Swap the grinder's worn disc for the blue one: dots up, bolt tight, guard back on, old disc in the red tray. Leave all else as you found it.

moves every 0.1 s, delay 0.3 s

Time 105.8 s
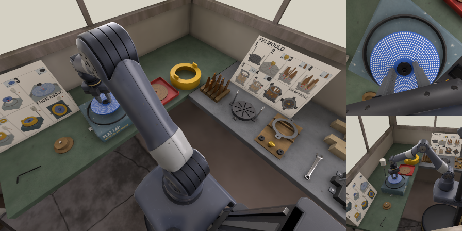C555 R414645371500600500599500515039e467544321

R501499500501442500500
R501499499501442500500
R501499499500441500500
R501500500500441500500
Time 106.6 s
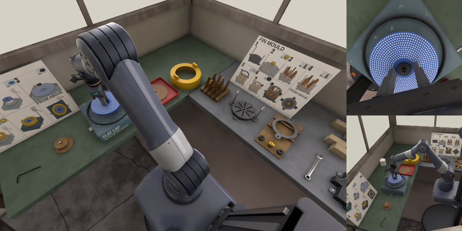C555 R414646371500600500463500593039e467545321

R501499500501441500500
R501499500501442500500
R501499499500441500500
R501500499500445500461
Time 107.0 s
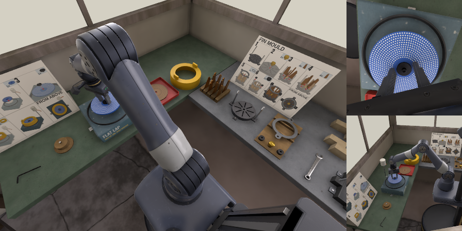C555 R414645371500600500401500517039e467545321

R502500500500466500500
R501499500500489500500
hold
R501499500500504500500
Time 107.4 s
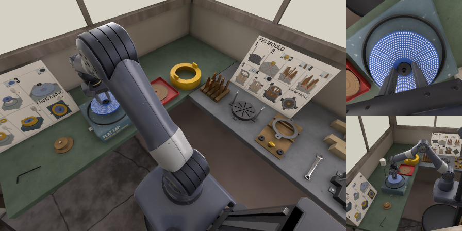C555 R415646371500600500416500446031e467545321

R501499500500525500500
R501499500500548501500
R501499500500557501500
R501499500500558501500
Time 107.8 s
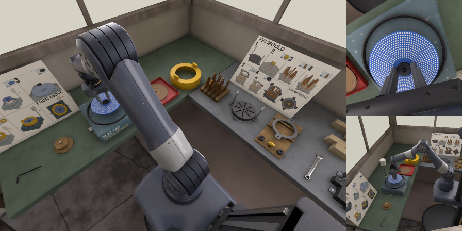C555 R415646371500600500413500452030e467545321

R501499500500559501500
R501499500500559501500
R501499500500559501500
R501499500500558501500
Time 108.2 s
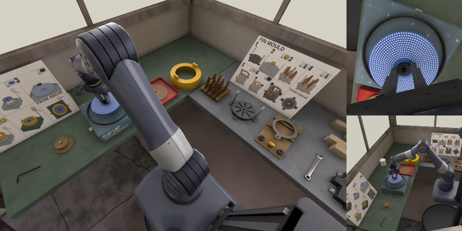C555 R415646371500600500406500534030e467545321

R501499500500559501500
R501499500500560501500
R501499500500559501500
R501499500500559501500
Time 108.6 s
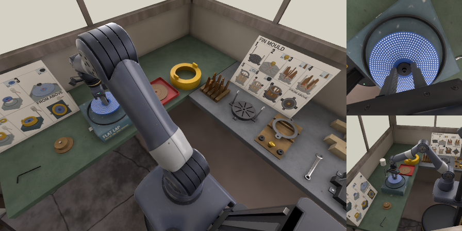C555 R415646371501600500479500598030e467545321

R501499500500559500500
R501499500499559500500
R501499500500559501500
R501499500500559501500
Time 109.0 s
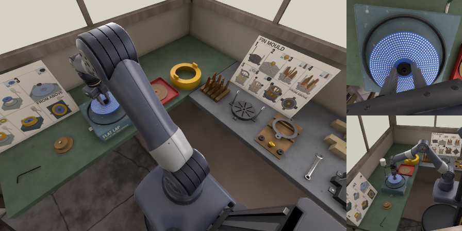C555 R414646371500600500555500584030e467545321

R501499500500559501500
R501499500500559501500
R501499500500559501500
R501499500500559501500
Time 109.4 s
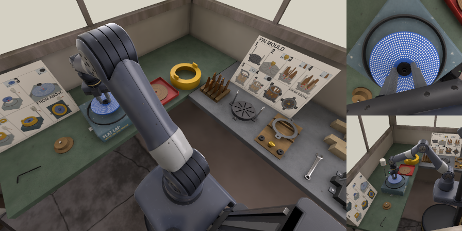C555 R415646371501600500600499498030e467545321

R501499500500558501500
R501499500500558501500
R501499500500559501500
R501499500500559501500
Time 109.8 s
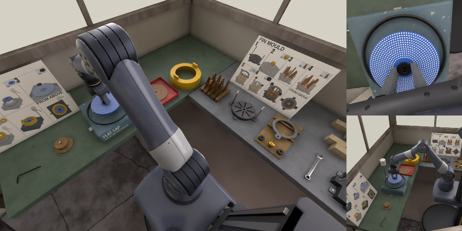C555 R415646371501600500569499428030e466545321

R501499500500559501500
R501499500500554500500
R501499500500534500500
R501499500500512500500
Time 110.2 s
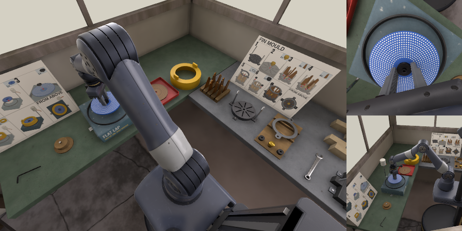C555 R415646371500600499476499403030e467545321

hold
hold
R501499500500500500510
R501499500501500500509
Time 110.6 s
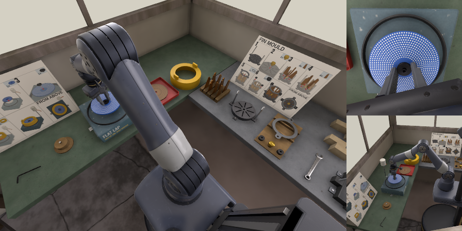C555 R415646371500600500448500415030e467545321

hold
hold
R501499499500496500500
R501499499500475500500
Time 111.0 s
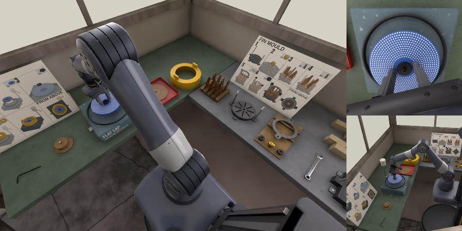C555 R415646371500600500448500415039e467545321

R501499499500453500500
R501499500500443500500
R501499500500441500500
R501500500500441500500
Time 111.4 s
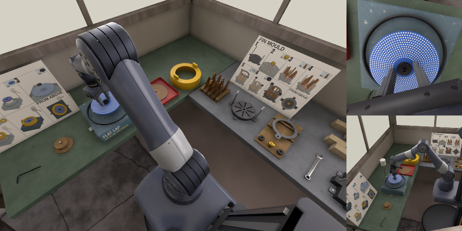C555 R415646371500600500472500404039e467544321

R501500500500441500500
R501499499501441500500
R501499499501440500500
R501499500500442499500
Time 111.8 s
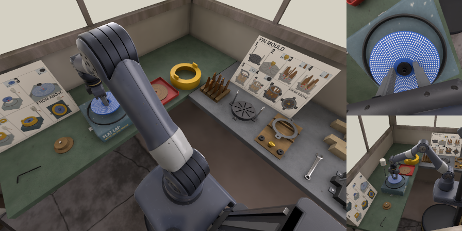C555 R415646371500600500556500417039e467545321

R501499500500442499500
R501500499500441500500
R501499499500441500500
R501499500501442500500
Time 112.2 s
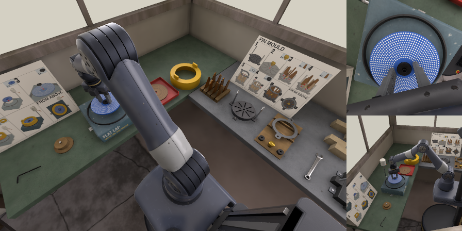C555 R414646371500600500600500493039e467545321

R501499500501442500500
R501499499500441500500
R501499500500441500500
R501500500501441500500
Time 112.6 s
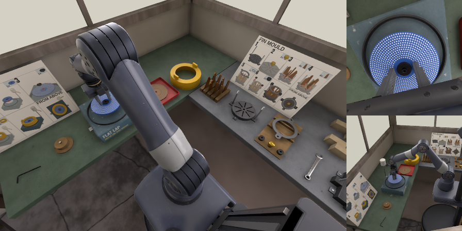C555 R415646371500600500567500574039e467545321

R501500500501441499500
R501499499500441499500
R501499499500441500500
R501499500500441500500
